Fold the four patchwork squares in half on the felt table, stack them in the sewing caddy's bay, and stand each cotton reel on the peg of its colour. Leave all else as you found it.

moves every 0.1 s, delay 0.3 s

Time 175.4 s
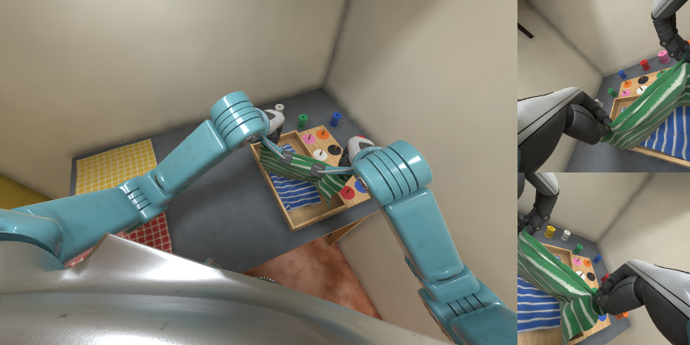C558 R551604315501599510539490591000t518544623i521555625m506551623e584601246 L510604335504600509458510410000t513455621i521447625m504445625e439598290

R504500505501510501500 L515500522501512500500
R504500504501510501500 L515500521501513499500
R504500504501510501500 L515500520500513499500
R504500504501510502500 L516500520500513500500m501512494
R504500505502510502500 L518500520500513500500i498523488
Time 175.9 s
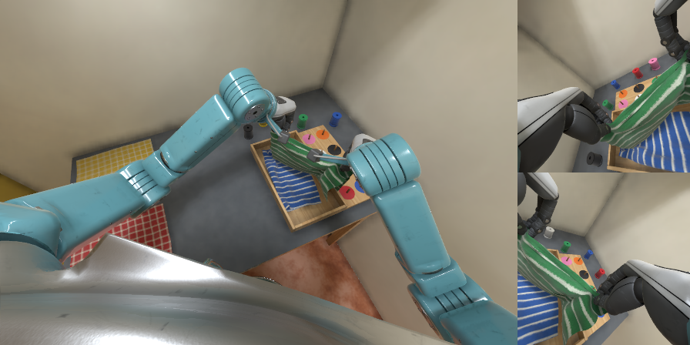C558 R553604317500599512554490584000t518544623i521555625m506551623e581601247 L516604345505600508441509420000t512455621i521447625m504445625e441594296

R503501506502511502500 L520501521501514500500t507472484
R503503506502513501500 L522502522501515499500
R503504506502513501500e484502502 L524503522500516499500
R503505506502512501500e483503501 L524504521500516499500
R502506506502511501500 L522505518501514500500
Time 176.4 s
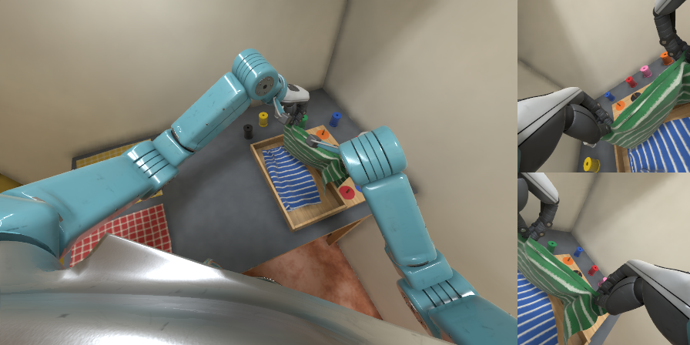C558 R555604320499599515570490570000t518544623i521555625m506550623e576602249 L526605356507600506423509437000t512455622i522448625m504445625e446587303

R502506505502510501500 L519507516501512500500
R502508503501507501500 L513508511501508499500
R501511502501504499500 L507511506501505498500
R499517500503501495500m499492496 L502518502502502495500
R498524499505500492500 L499524501504500492500
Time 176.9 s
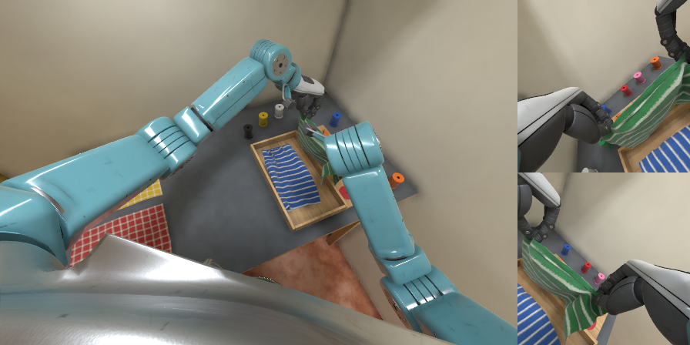C558 R557607323500598518583490554000t519544623i521555625m506550623e570602250 L537607365509600504410510458000t512455622i522448625m504444625e457578309

R497526497505500492500 L496526499504500491500
R495524497505500493500 L495524498504500491500
R492520496504499494500 L492520497503500493500
R489517495503499495500 L489516496502500495500
R489513494502500497500 L488512496502500497500
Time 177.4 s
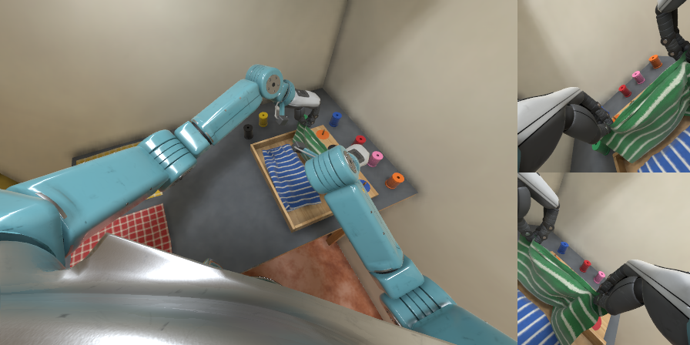C558 R556617324510597524583478551000t519544623i521555625m504548623e569605245 L538617366520598508410521462000t512455622i522449625m504445625e456583306

R490510495501500498500 L489509496501500498500
R493506496 L493506497
R496504497 L495504499
R498502498
hold
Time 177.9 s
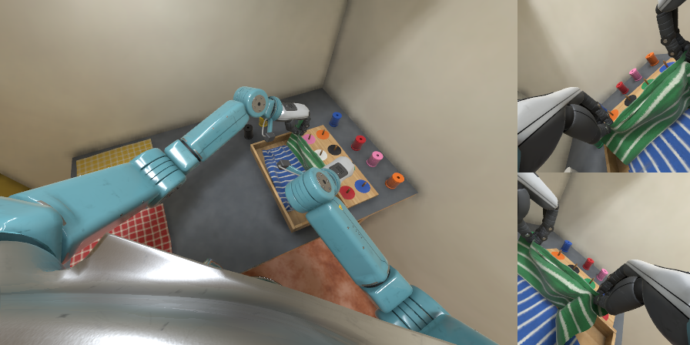C558 R552624322517595528581471550000t519544623i521555625m504548623e567607240 L533624364527596512412529462000t512455622i522449625m504445625e449590301

hold
hold
R498500499 L498500499
R495500498e501499501 L495500498
R491501496 L491500497
R488501494 L487500495
